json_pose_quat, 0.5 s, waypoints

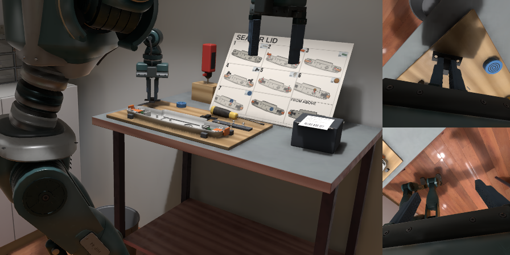R 347 -332 289, 0 0 -100, 0 -100 0, 110. L 409 342 47, 1 0 -100, 86 -50 1, 12. Base. Camera -222 -956 384, 50 81 -30, 86 -51 4
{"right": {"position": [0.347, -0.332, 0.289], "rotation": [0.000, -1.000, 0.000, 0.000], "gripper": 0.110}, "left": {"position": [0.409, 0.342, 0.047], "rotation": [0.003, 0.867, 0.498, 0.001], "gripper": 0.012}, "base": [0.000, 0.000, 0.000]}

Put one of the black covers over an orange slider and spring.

{"left": {"position": [0.366, 0.301, 0.077], "rotation": [0.003, 0.694, 0.720, 0.004], "gripper": 0.000}}
